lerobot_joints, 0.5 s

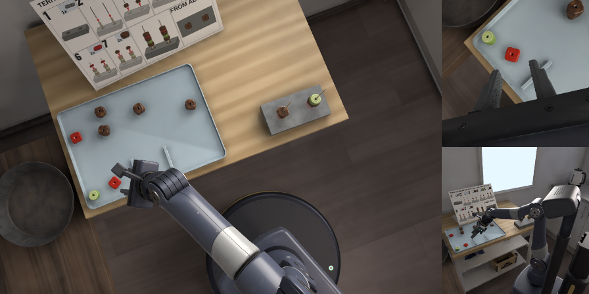R joints -7 17 92 31 43 -52, 545 135 921, 46 40 -79, 66 -75 1, 40. Torso joints 320. Base. Camera 360 -41 1869, 10 -7 -99, -66 -75 -1
{"j1.pos": -6.8, "j2.pos": 16.5, "j3.pos": 92.2, "j4.pos": 30.6, "j5.pos": 42.7, "j6.pos": -52.3, "grip.pos": 36, "t1.pos": 320.5, "forward.pos": 0.0, "left.pos": 0.0, "turn_left.pos": 0.0}

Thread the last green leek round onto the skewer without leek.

{"j1.pos": -16.9, "j2.pos": 28.1, "j3.pos": 80.5, "j4.pos": 28.8, "j5.pos": 41.2, "j6.pos": -48.5, "grip.pos": 36, "t1.pos": 320.5, "forward.pos": 0.0, "left.pos": 0.1, "turn_left.pos": 0.0}
